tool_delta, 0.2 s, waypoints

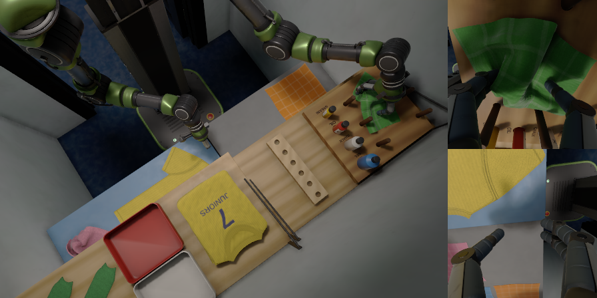R -103 1265 292, 0 100 0, -56 0 83, 60, tips 0 -39 145, 12 38 147, -12 38 147. L 513 1008 360, 0 100 0, 59 0 -81, 78, tips 0 46 146, 12 -43 147, -12 -54 147. Base. Camera 1376, 0 98 19, 100 0 0

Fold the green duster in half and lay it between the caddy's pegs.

R500499500500500500501t500500500i500500500m500500500 L500496504500500500482t500497499i500503500m500508500 B500500500
